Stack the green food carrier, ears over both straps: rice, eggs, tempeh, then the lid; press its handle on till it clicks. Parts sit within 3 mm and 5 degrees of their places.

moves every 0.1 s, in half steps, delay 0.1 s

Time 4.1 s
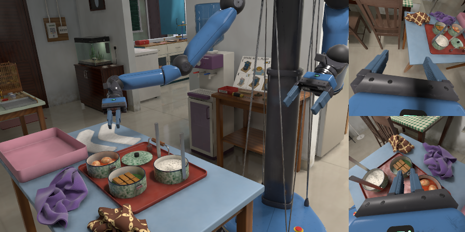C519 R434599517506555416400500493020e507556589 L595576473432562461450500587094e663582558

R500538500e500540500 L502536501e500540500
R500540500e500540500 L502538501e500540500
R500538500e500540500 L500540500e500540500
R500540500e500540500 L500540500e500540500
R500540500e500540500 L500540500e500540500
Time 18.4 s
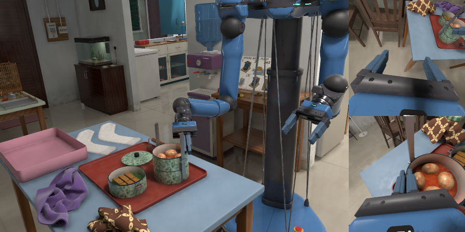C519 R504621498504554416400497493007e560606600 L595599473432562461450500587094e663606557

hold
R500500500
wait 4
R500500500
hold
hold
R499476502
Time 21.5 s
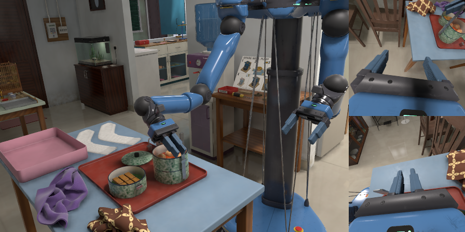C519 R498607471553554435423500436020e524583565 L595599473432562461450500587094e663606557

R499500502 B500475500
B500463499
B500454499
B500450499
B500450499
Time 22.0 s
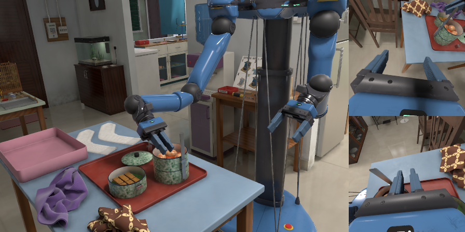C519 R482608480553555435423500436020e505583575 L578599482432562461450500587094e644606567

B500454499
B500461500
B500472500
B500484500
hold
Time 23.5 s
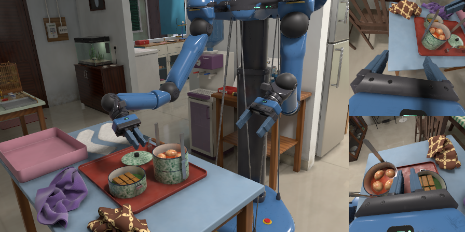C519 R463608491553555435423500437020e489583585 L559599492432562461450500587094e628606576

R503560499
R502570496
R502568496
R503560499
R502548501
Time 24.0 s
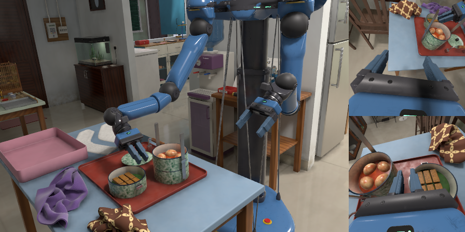C519 R464625490553554435423500436020e489582584 L559599492432562461450500587094e628606576

R499534502
R497524501
R500520500
hold
R500502500
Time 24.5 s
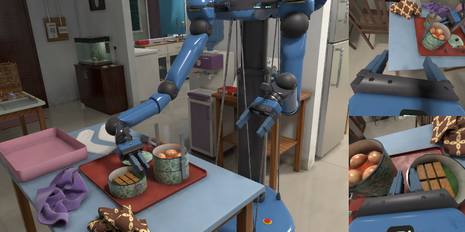C519 R464634490553554435423500436020e488581583 L559599492432562461450500587094e628606576

hold
hold
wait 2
R502500501500500500480
hold
hold
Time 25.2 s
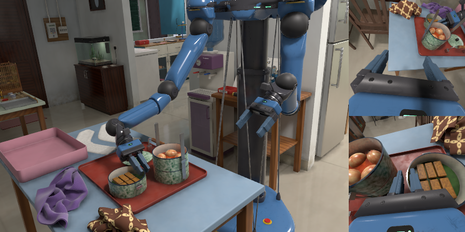C519 R464634491553555435423500437020e488581583 L559599492432562461450500587094e628606576

hold
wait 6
R500496500
R500492500
R498484499
R498474499
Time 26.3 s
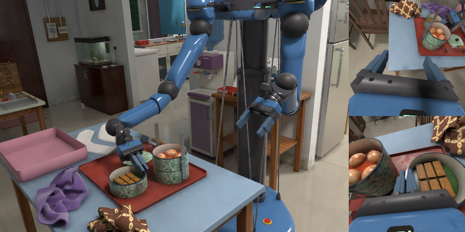C519 R464633490553555435423500437007e488581583 L559599492432562461450500587094e628606576

R502456501
R504434502
R504416502
R505404503
R510396503
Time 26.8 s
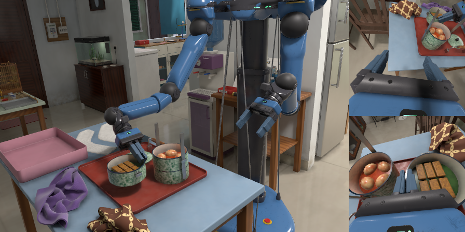C519 R464619491553555435422500437007e490584585 L559599492432562461450500587094e628606576

R512394504
R513396505
R515394506
R517400507
R519412508
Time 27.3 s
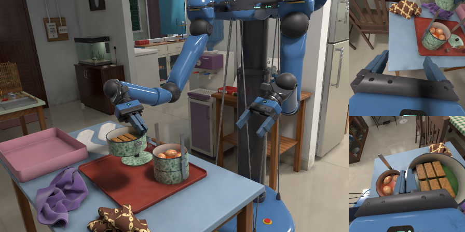C519 R467591492553555435422500437007e490583584 L559599492432562461450500587094e628606576

R519430508
R516448508
R512468507
hold
R502496501
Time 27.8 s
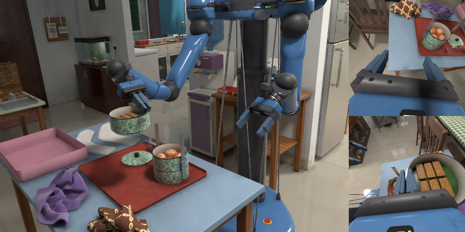C519 R472574494553555435423500437007e489581582 L559599492432562461450500587094e628606576

hold
hold
R524498510
R550496522
R569498532498502504500
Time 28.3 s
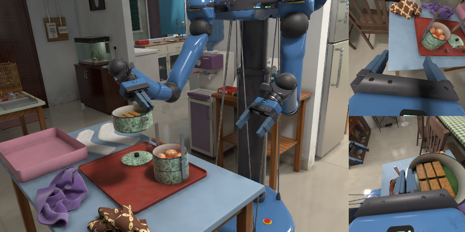C519 R475574496553555435423500437007e490583583 L559599492432562461450500587094e628606576

R582500537
R589504541
R587510540497500501500
R575524533
R557534526499500502500
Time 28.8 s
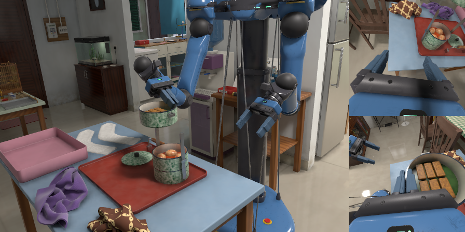C519 R498576506551555434421498438007e504594592 L559599492432562461450500587094e628606576

R531542514
R511546506
R500542500
R497534501
R499526502
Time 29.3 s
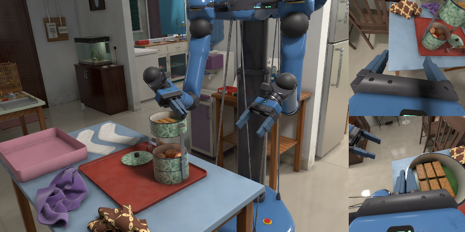C519 R503589508551555434422498438007e514600601 L559599492432562461450500587094e628606576

R501522503
R502518501
R500512500
R500508500
R500508500
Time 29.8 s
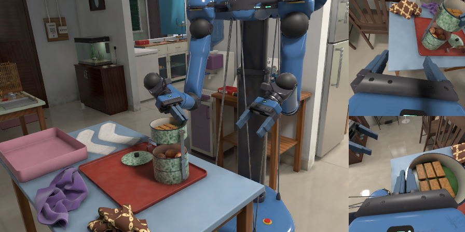C519 R503594508551555434421498438007e515601603 L559599492432562461450500587094e628606576

hold
hold
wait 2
R499514502
R499532502
R499538502497500501500
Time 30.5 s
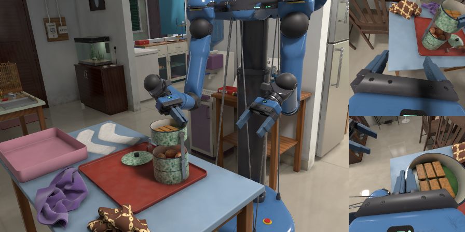C519 R503596508551555434422498438007e516601604 L559599492432562461450500587094e628606576

R499534502
R499528502
R502522501
R502516501
R500514500
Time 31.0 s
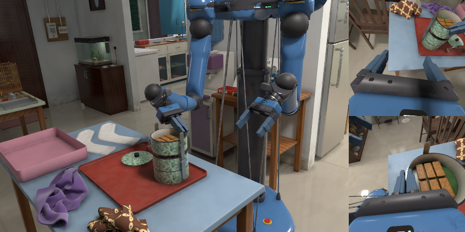C519 R503606508551555433422497438007e518603607 L559599492432562461450500587094e628606576

R499510502
R499506502
R500502500
R500500500
hold
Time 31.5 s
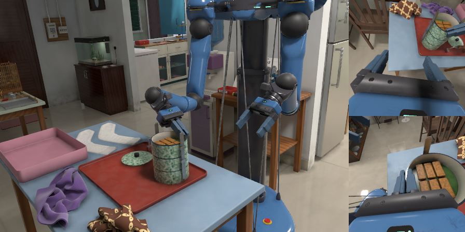C519 R503608508551554433422497438007e519603608 L559599492432562461450500587094e628606576

hold
R500502500500500500513
hold
hold
hold
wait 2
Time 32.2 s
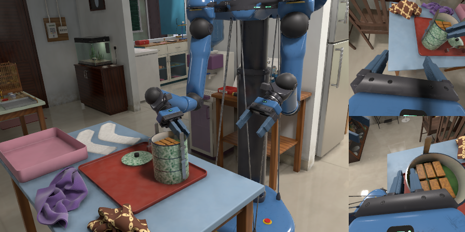C519 R503608508551554433422497438020e519603608 L559599492432562461450500587094e628606576

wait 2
R502476501500500500516
R499452506
R490442527500502500500
R478446550500506500500
R463468569502510501500
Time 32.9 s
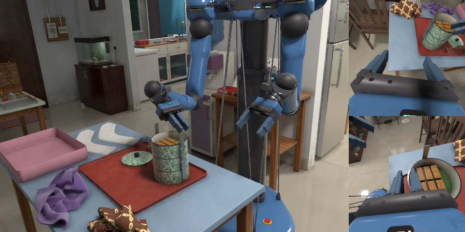C519 R502598512550554432421497439035e517603608 L559599492432562461450500587094e628606576

R449496579503512499500
R439520576501514498500
R433534566503516499500
R428544554503518499500
R422552544503518499500
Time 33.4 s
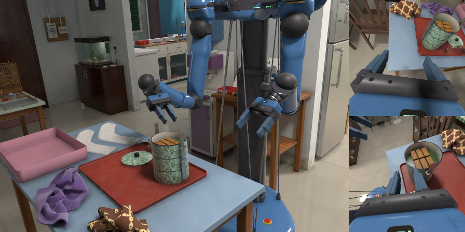C519 R486601532540555427413499450036e520605618 L559599492432562461450500587094e628606576

R418556535502518501500
R416560525502516501500
R416562516503516499500
R417562510504516500500
R426558503504512502500
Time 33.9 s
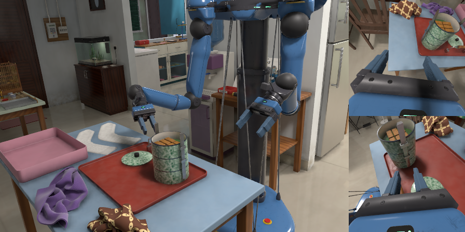C519 R466615539530556423407500463036e516604619 L559599492432562461450500587094e628606576

R438550497502510501500
R455542494
R471532496502504501500
R485516499
hold
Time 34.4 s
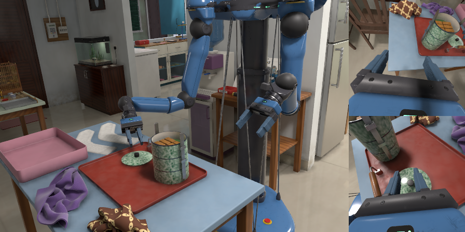C519 R450628538524557422404500471036e509602616 L559599492432562461450500587094e628606576

hold
hold
R501518498
R501536498
R502540501
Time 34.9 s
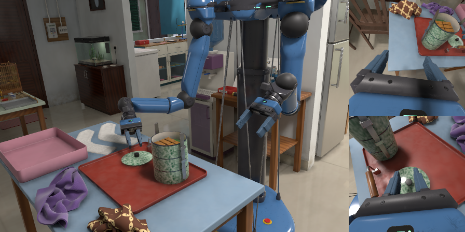C519 R450631538524558422404500471036e509602616 L559599492432562461450500587094e628606576

R501534503
R502526501
R500518500
R500510500
hold
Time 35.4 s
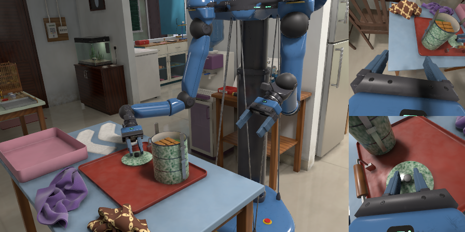C519 R450639538524557422404500471036e509602617 L559599492432562461450500587094e628606576

hold
R500500500499500502464
hold
hold
hold
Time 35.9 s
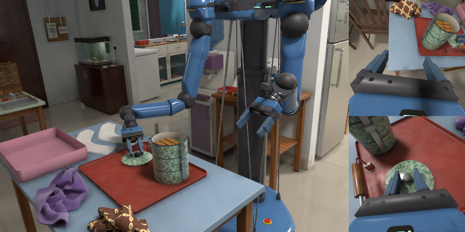C519 R450639538524557422404499471032e509602617 L559599492432562461450500587094e628606576

hold
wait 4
R500496500
R500490500
R500480500
R500468500
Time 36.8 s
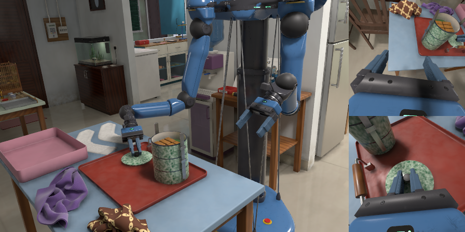C519 R450638538523557422404499471021e510602617 L559599492432562461450500587094e628606576

R503448499498502499500
R505428496498504499500
R509412491501506498500
R512402486500508500500
R517400482500508500500
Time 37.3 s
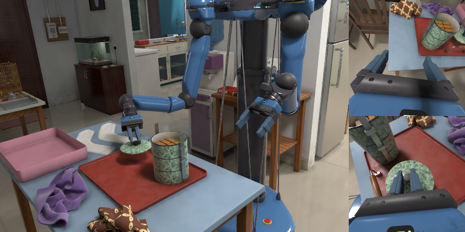C519 R451622537521558421403500474021e510603617 L559599492432562461450500587094e628606576

R518402478498510499500
R521404473498510499500
R528406469500510500500
R532410465500510500500
R537418461498510499500
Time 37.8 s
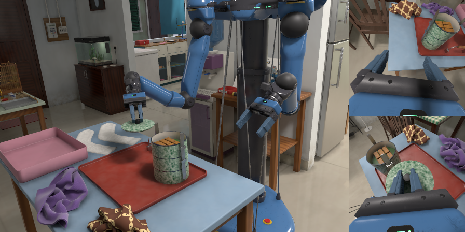C519 R457595531513558419401500484021e509602613 L559599492432562461450500587094e628606576

R541436456498508499500
R542454455500506500500
R538472463
R529486472
R515496485
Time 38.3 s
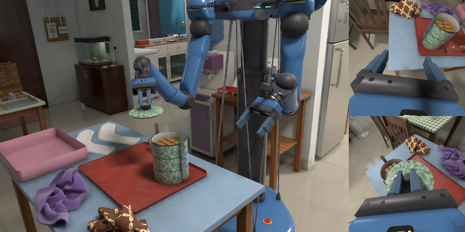C519 R468579519508558419400500491021e508600605 L559599492432562461450500587094e628606576

R505498496
hold
hold
R515498485500502500500
R533498468499504502500
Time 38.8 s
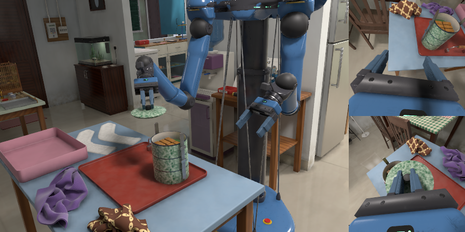C519 R470579518508558419400500490021e508600605 L559599492432562461450500587094e628606576

R550500454499504502500
R557504444499506502500
R559512441499506502500
R555522448499506502500
R537536465
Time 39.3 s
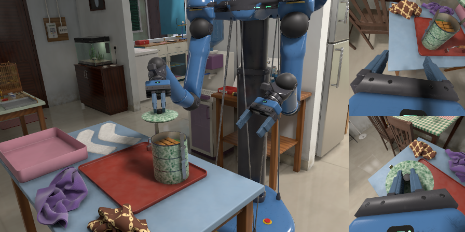C519 R484581503503557418400498496021e516601601 L559599492432562461450500587094e628606576

R518546483
R507546495
R502540501
R499534502
R499528502
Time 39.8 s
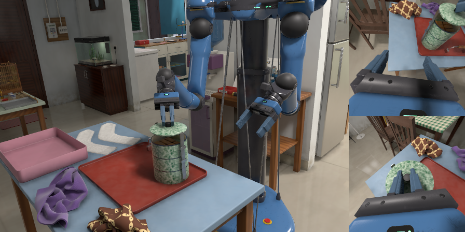C519 R488592499502557418400498497021e520603605 L559599492432562461450500587094e628606576

R500522500
R500518500
R499516502
R499512502
R500510500
